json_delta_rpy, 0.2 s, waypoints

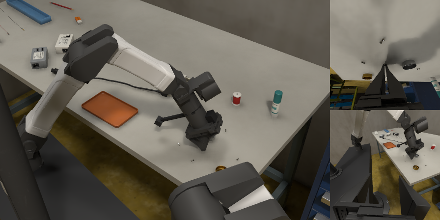R 235 -191 163, 15 92 -35, 95 -23 -20, 75. L 480 44 14, 25 -45 -85, 88 48 0, 4. Camera -142 -481 841, 51 57 -64, 73 -68 -2

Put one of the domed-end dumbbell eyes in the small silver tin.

{"right": {"position": {"x": 0.1, "y": 0.0, "z": 0.0}}, "left": {"position": {"x": -1.1, "y": 0.6, "z": 6.4}, "rotation": {"roll": 0.1, "pitch": 0.1, "yaw": 0.0}, "grip": 0.03}}
